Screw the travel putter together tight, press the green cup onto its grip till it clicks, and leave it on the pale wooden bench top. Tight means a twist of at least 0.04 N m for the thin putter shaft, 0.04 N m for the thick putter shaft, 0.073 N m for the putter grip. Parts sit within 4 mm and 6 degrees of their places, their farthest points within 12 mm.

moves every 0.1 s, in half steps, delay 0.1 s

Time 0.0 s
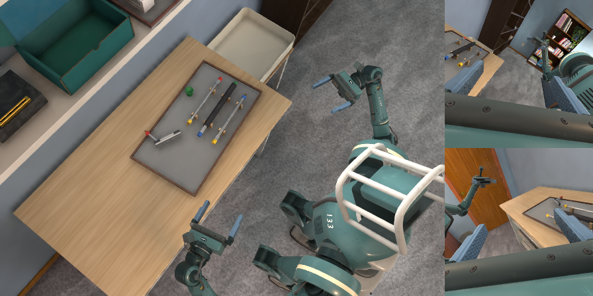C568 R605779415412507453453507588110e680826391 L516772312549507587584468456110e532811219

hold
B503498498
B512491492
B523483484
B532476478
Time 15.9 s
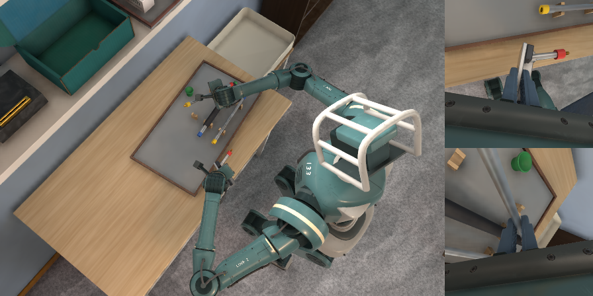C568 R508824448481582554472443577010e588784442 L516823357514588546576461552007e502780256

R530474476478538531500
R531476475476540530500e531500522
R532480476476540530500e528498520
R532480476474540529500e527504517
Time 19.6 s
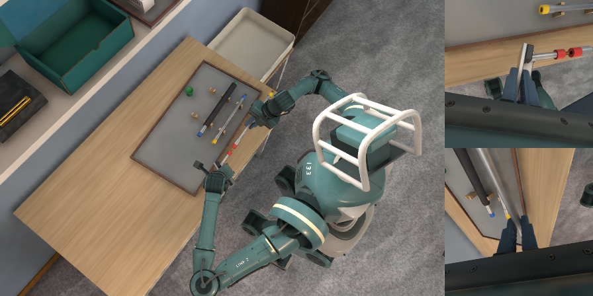C568 R541815405454589499580541455010e613805449 L516823357513588546576461552007e502780256

hold
R499500497497500501500
R499500494
R495502492
R492502490
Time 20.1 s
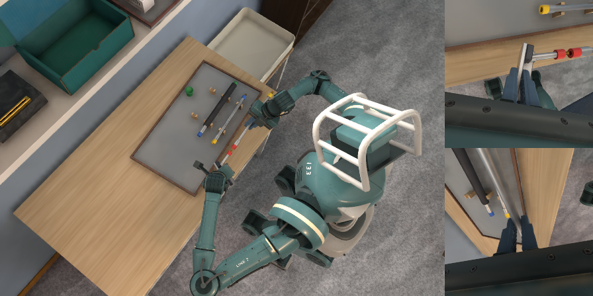C568 R541815404454589498579540455010e613806448 L516823357513588546576461552007e502780256

R492502490
R493502488
R494502491
R496502495
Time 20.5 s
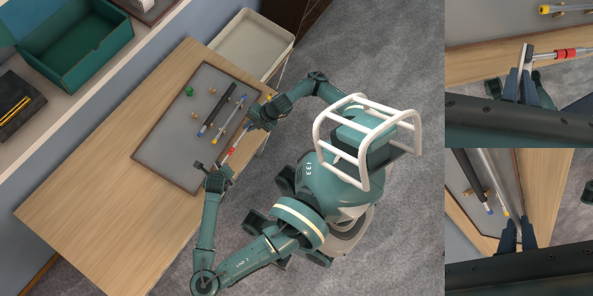C568 R539816402454589498579540455010e610806447 L516823357513588546576461552007e502780256

R498500496
hold
hold
R499500497500500500510
R499500497500500500508
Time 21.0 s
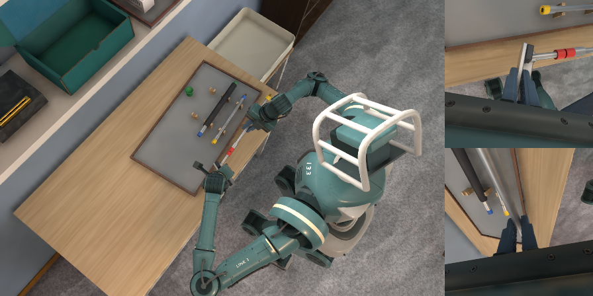C568 R539816401454589498580540455011e610806447 L515823357513588546576461552007e502780256

hold
hold
R497504498
R493512493
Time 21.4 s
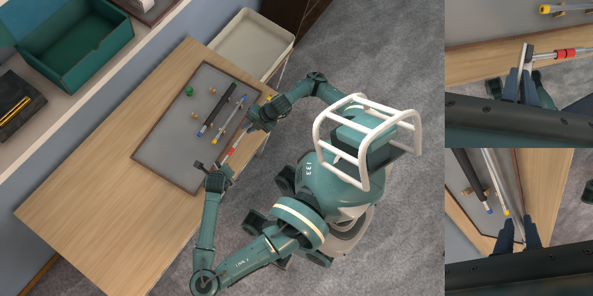C568 R538816401454589498579540455018e609806447 L516823357513588546576461552007e502780257

R488518490503500499500
R481524488
R478528486503502499500
R476528485503502499500
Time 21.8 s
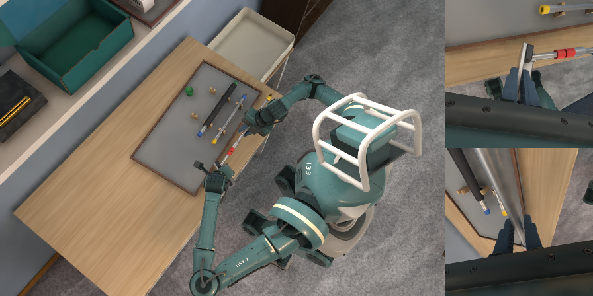C568 R535821399454589500580541455018e607808445 L516823357513588546576461552007e502780257

R478524486503502499500
R484520487
R487512494501500498500e489496498
R486500503
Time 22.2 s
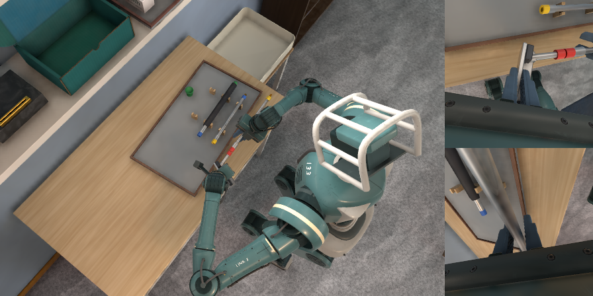C568 R531826396455589502579541455018e604809441 L516823357513588546576461552007e502780257

R489484502
R498470492 L503498499503502499500
R506460483
R509456479
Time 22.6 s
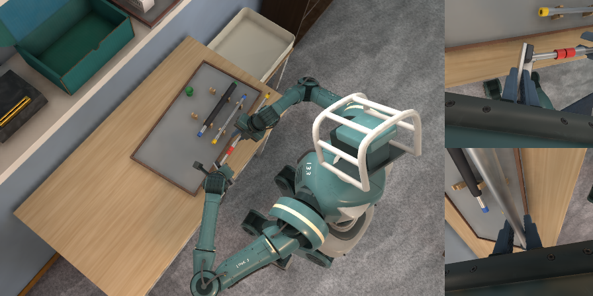C568 R529822395456590502580540455018e601807441 L515823357513587548575460552007e502780256

R515468481
R525492483
R523516491
R508532505
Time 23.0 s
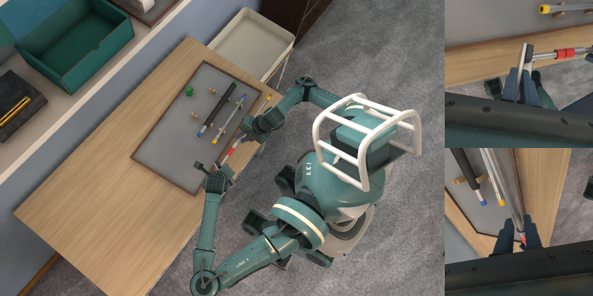C568 R533818391455589502580541455018e598806440 L516823357513588546576461551007e502780256

R495540516 L499494502
R493542519
R485528519
R475506520
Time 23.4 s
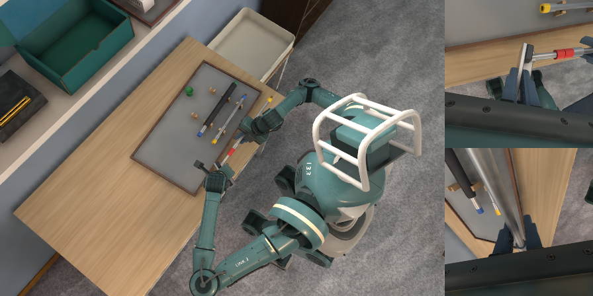C568 R532826394456590502580540455018e603809441 L516823357513588545577462551007e502781257

R479482510 L501498498502500497500
R494466494 L501498498
R506458483
R509456479
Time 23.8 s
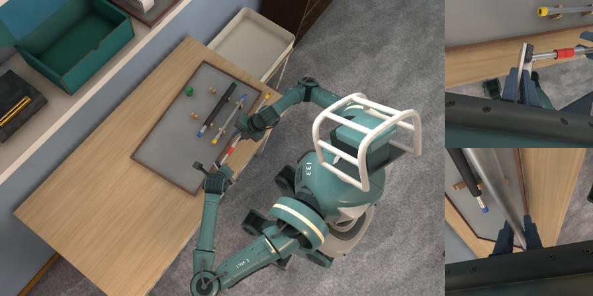C568 R529823395456590502580540455018e601808441 L516822357514587548575459552007e502780256

R515468481
R524492482
R521514490
R507532504
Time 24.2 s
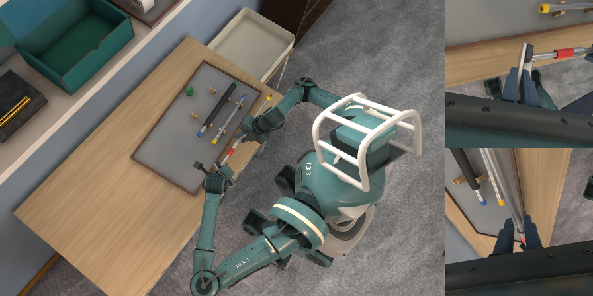C568 R533818391455589502580541455018e598806440 L516823357514588546576461551007e502780256

R496540517
R493542519
R485528519
R475504520
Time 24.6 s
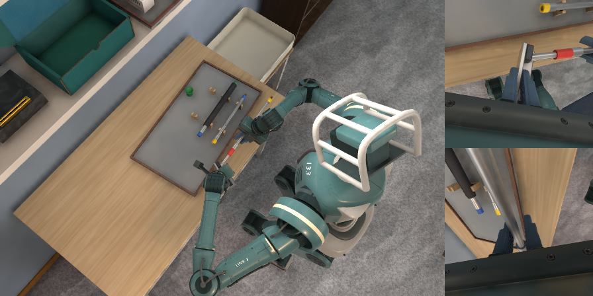C568 R532826394456590502580540455018e603809441 L516823357514588545577462551007e502781257

R479482510
R494466494
R505458482
R509456479e473476497
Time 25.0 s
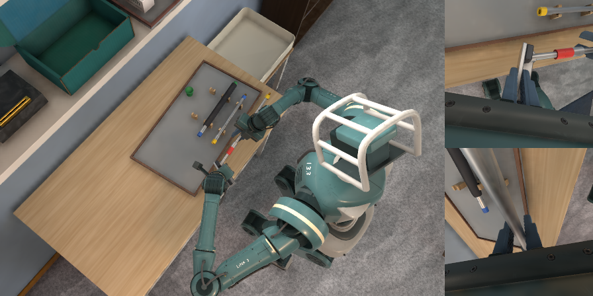C568 R529822395456590502580540455018e601808441 L516822357514586549575459551007e502780256

R507466485
R503482492
hold
hold
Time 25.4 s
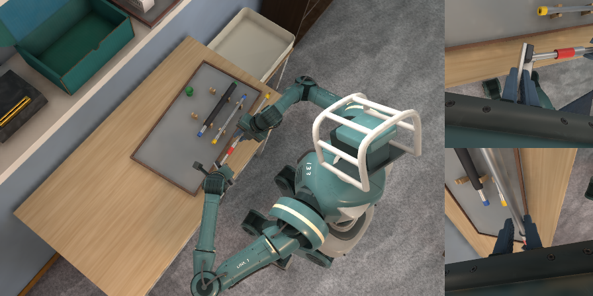C568 R531817393456590502580540455018e597805440 L516822357514586548575459551007e502780255

R500496500
R502492501499500502519
R507486504
R515476507502498501500
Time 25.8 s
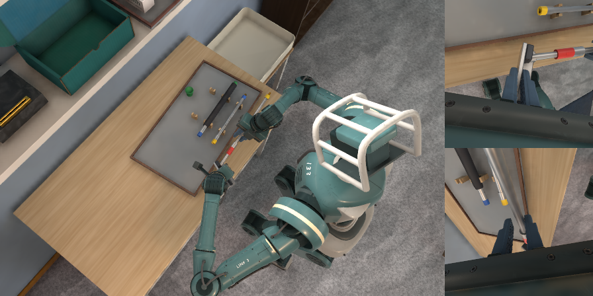C568 R531816393455590501580540455024e597804441 L516823357514587548576459551007e502780256

R522466510503492502500
R528456511505476503500
R533450512510456506500
R534448510516436513500e546452551
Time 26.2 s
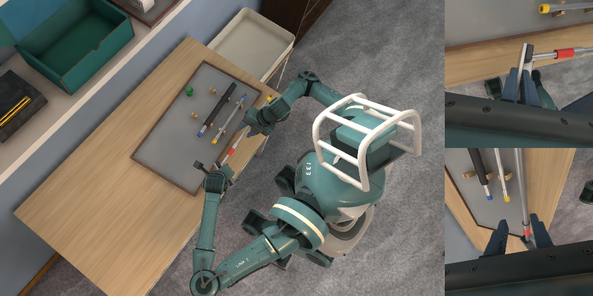C568 R536808395453588498584544468037e599801444 L516823357514588546577461551007e502781256

R533452512520420517500e564450556
R534458517524412522500e574472543
R535462523526412526500
R534470529527416529500
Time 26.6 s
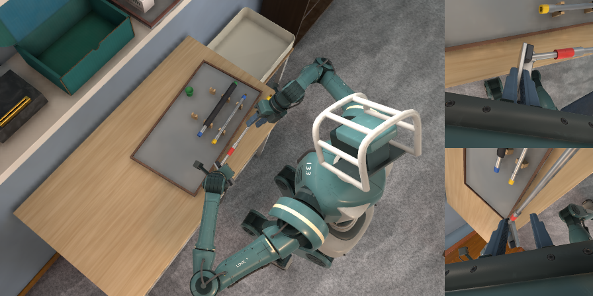C568 R544797398447583481578557528037e612793454 L516823357514587546576461551007e502780256

R532476535526420533500
R532482539527424536500
R531488541527430539500
R529492540526434541500
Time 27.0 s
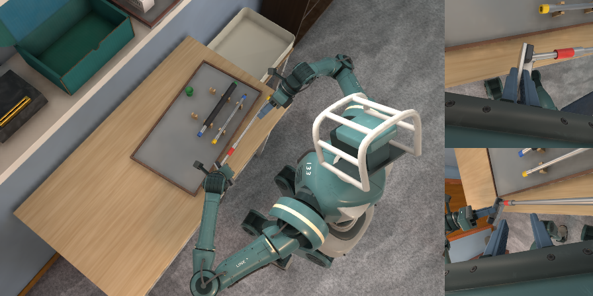C568 R551792406443574464531560574037e632793459 L516823357514587546576461551007e502780256

R528496542526436541500
R525498542527440543500
R523502541526444545500e557520485
R521506542526446548500e545524482
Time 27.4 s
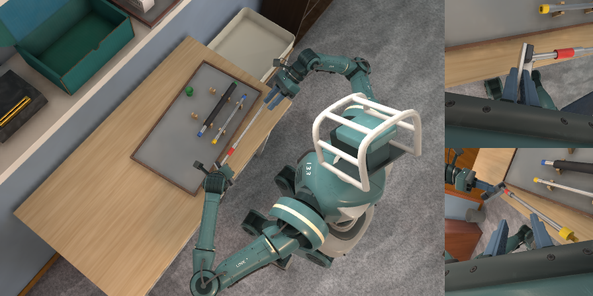C568 R557791415441563450475544586037e650795457 L516823357514587546576461551007e502780256

R519508541528446553500e537528479
R519512541528448556500e528532478
R516516541530448560500e515540476
R511518538530450564500e500548474
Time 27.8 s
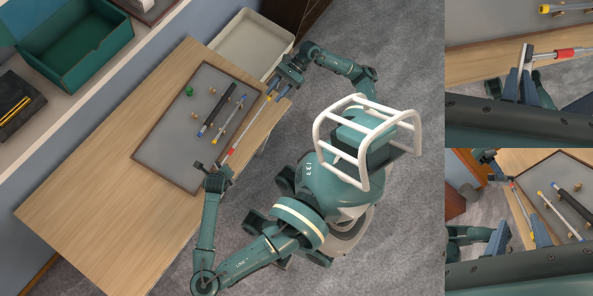C568 R562793424440551438431507572037e659802453 L516823357514587546576461551007e502780256

R509520534531452570500e488554471
R506522528528456571500
R503522521527462565500
R499520516523472553500
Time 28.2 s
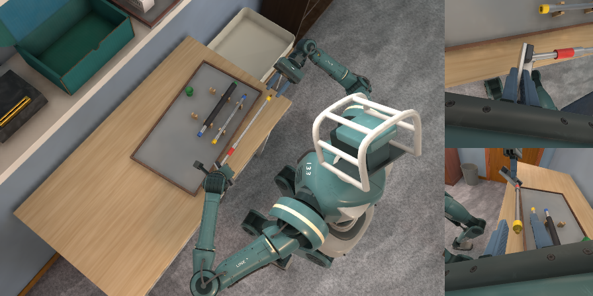C568 R563798432442535427421454541037e657813447 L516823357514588546576461551007e502780256

R499514509514480537500
R500506504508488522500
hold
R500500500502500501500
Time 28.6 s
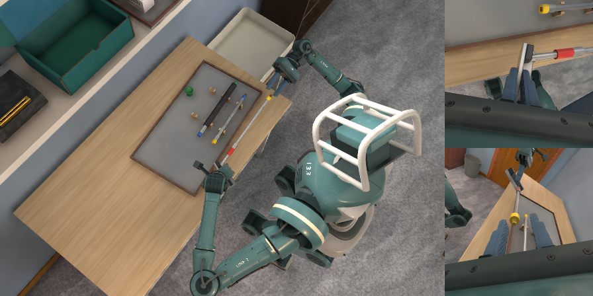C568 R563800434444528422431432525037e653819443 L516823357514588546576461551007e502780256

hold
hold
R499504494
R497506491
R494510487
